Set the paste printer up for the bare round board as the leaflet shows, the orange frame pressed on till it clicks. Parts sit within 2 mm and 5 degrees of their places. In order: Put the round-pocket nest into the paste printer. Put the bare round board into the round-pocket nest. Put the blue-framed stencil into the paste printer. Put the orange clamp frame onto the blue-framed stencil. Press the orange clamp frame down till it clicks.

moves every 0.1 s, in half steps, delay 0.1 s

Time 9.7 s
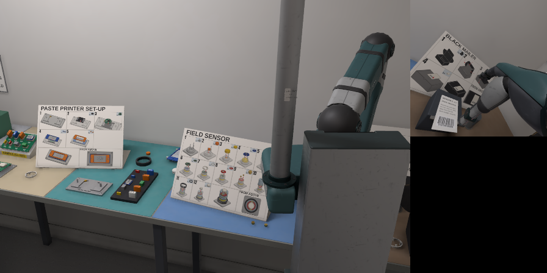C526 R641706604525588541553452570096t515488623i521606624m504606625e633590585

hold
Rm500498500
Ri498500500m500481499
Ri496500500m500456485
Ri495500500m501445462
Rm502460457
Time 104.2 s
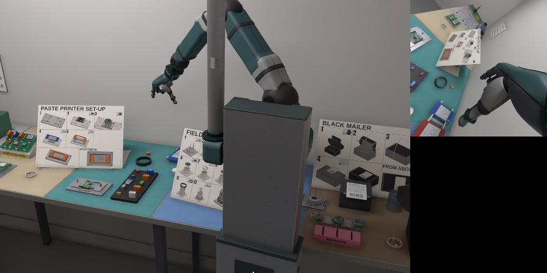C526 R451673696511596526414496550072t516488623i515606624m506544574e517568618

R503498499
hold
hold
hold
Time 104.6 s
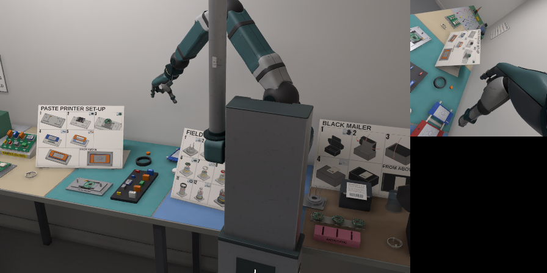C526 R451672697511596526413496550072t516488623i515606624m506544574e518568619

hold
hold
hold
hold
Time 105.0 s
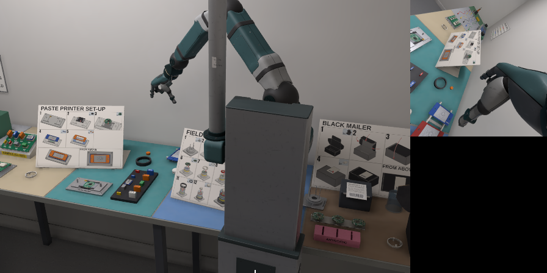C526 R451672697511596526413496549072t516488623i515606624m506544574e518568619

R500500500
hold
R503500506t500512502i500493502
R512506529504498497500t500516502i500488502
R519516553509496496500i500488501
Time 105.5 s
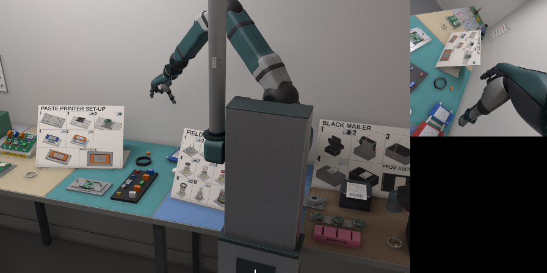C526 R451672697511596526413496550068t516491624i515604624m506544574e518568619

R526540569513496493500t500501500i500498500
R529562572511498492500t500504500i500495501m500500499
R528580565510498494500t499500500i500498500m500500501
R525590554510498494500t499505500i500493500m500500499
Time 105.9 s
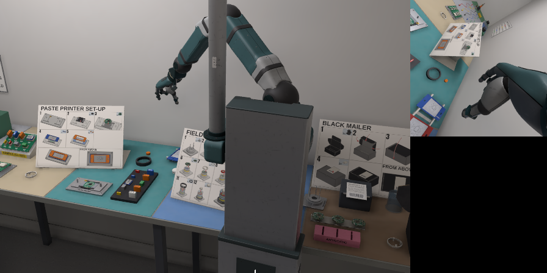C526 R457683712515593534412497547050t516503625i515592626m506544574e516579630

R522596544509498496500t500508500i500491500m500500497
R519600536506498497500t500501499i500499499m500500501
R517604527506498497500t500501500i500498500m500500501
R513606523t500496500i500504500m500500502
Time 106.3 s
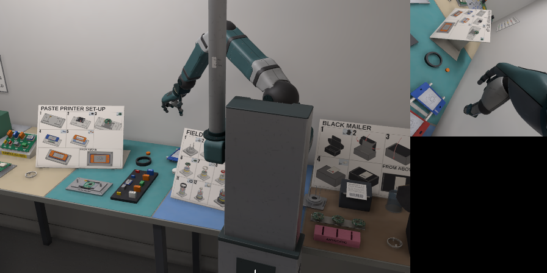C526 R461704722518590539411498546043t515507625i515586626m506543573e514596639

R511608517503500499500
R509606514503500499500
R506604510
R504598505503498499500
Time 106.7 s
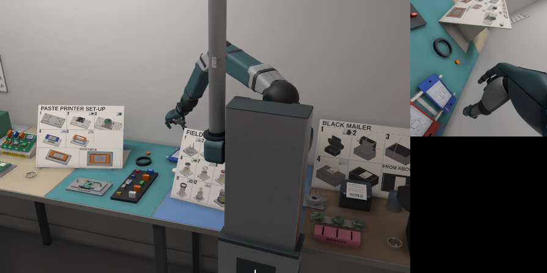C526 R464727726519589541411499546047t515505625i515589626m506544574e512616645

R502582501
R500564500
R500548500
R501534498
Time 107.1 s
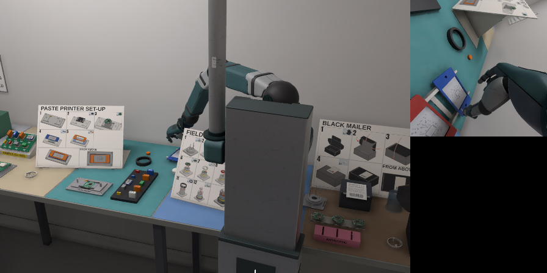C526 R464744726520589541411499545047t515504625i515589626m506544574e512631645

R499522497
R498510499
R500504500
hold
